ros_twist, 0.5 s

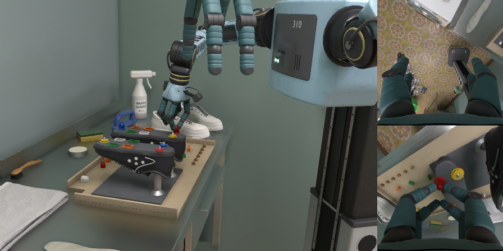R 350 -267 1081, 10 -13 -99, 80 60 0, 10, tips 18 -12 131, 19 13 131, -19 7 129, -19 -7 129. L 430 388 1361, 0 0 -100, 0 -100 0, 112, tips 19 66 131, 19 -66 131, -19 -66 131, -19 66 131. Base. Camera 574 853 1413, -23 -93 -28, -97 23 3

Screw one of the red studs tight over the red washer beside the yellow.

right_twist: {linear: {x: -0.034, y: 0.004, z: 0.000}, angular: {x: 0.00, y: 0.00, z: -2.06}}
right_gripper: {position: 0.000}
right_thumb: {thumb_x: 0.000, thumb_y: 0.000, thumb_z: 0.000}
right_index: {index_x: 0.000, index_y: 0.000, index_z: 0.000}
right_middle: {middle_x: 0.000, middle_y: 0.000, middle_z: 0.000}
right_ring: {ring_x: 0.000, ring_y: 0.000, ring_z: 0.000}
left_twist: {linear: {x: 0.000, y: 0.000, z: 0.000}, angular: {x: 0.00, y: 0.00, z: 0.00}}
left_gripper: {position: 0.112}
left_thumb: {thumb_x: 0.000, thumb_y: 0.000, thumb_z: 0.000}
left_index: {index_x: 0.000, index_y: 0.000, index_z: 0.000}
left_middle: {middle_x: 0.000, middle_y: 0.000, middle_z: 0.000}
left_ring: {ring_x: 0.000, ring_y: 0.000, ring_z: 0.000}
cmd_vel: {linear: {x: 0.000, y: 0.000}, angular: {z: 0.000}}
